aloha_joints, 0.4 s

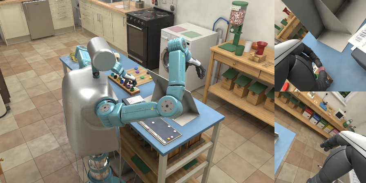R joints 114 38 -55 90 75 -113 44, 489 -231 487, 0 0 -100, 100 0 0, 96, tips 15 -12 123, 21 106 124, 4 106 125. L joints 75 96 -92 136 43 -50 60, 369 375 98, 0 0 -100, -100 -4 0, 4, tips 18 -33 107, 19 -59 109, 6 -44 64. Torso joints 369. Base. Camera -134 -1122 1090, 29 79 -55, 94 -35 0
[1.308, 1.670, -1.602, 2.366, 0.750, -0.875, 1.047, 0.04, 0.018, -0.033, 0.107, 0.019, -0.059, 0.109, 0.006, -0.044, 0.064, 1.987, 0.660, -0.956, 1.563, 1.304, -1.974, 0.773, 1.00, 0.015, -0.012, 0.123, 0.021, 0.106, 0.124, 0.004, 0.106, 0.125, 0.369, 0.000, 0.000, 0.000]

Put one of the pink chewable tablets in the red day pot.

[1.356, 1.765, -1.697, 2.164, 0.786, -0.758, 1.029, 0.00, 0.018, -0.036, 0.105, 0.019, -0.054, 0.107, 0.007, -0.044, 0.064, 1.993, 0.657, -0.956, 1.557, 1.304, -1.977, 0.771, 1.00, 0.015, -0.012, 0.123, 0.021, 0.106, 0.124, 0.004, 0.106, 0.125, 0.367, 0.000, 0.000, 0.000]
